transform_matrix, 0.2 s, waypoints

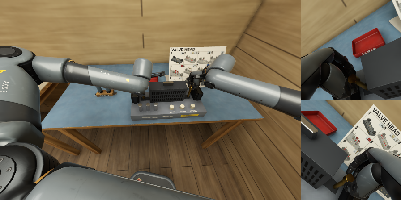R 630 -150 952, 0 -2 -100, 94 33 0, 15, tips 16 34 122, 25 66 124, 6 65 124, -13 41 58. L 559 143 950, 1 -1 -100, -87 -49 -1, 15, tips 15 -30 123, 25 -64 124, 6 -60 123, -13 -40 60. Camera 125 14 1358, 65 12 -75, 19 -98 0
right matrix: -0.335 0.942 0.001 0.630 0.942 0.335 -0.016 -0.150 -0.015 -0.005 -1.000 0.952; gripper: 0.015; thumb: 0.016 0.034 0.122; index: 0.025 0.066 0.124; middle: 0.006 0.065 0.124; ring: -0.013 0.041 0.058
left matrix: 0.492 -0.871 0.009 0.559 -0.871 -0.492 -0.006 0.143 0.009 -0.005 -1.000 0.950; gripper: 0.015; thumb: 0.015 -0.030 0.123; index: 0.025 -0.064 0.124; middle: 0.006 -0.060 0.123; ring: -0.013 -0.040 0.060

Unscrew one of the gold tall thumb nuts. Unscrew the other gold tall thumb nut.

right matrix: -0.676 0.737 0.003 0.631 0.737 0.676 -0.006 -0.149 -0.007 -0.002 -1.000 0.952; gripper: 0.001; thumb: 0.020 0.059 0.112; index: 0.024 0.051 0.120; middle: 0.006 0.052 0.119; ring: -0.013 0.042 0.057
left matrix: 0.793 -0.609 0.010 0.561 -0.609 -0.793 -0.002 0.142 0.009 -0.005 -1.000 0.950; gripper: 0.001; thumb: 0.020 -0.044 0.119; index: 0.025 -0.058 0.122; middle: 0.006 -0.057 0.122; ring: -0.013 -0.041 0.057
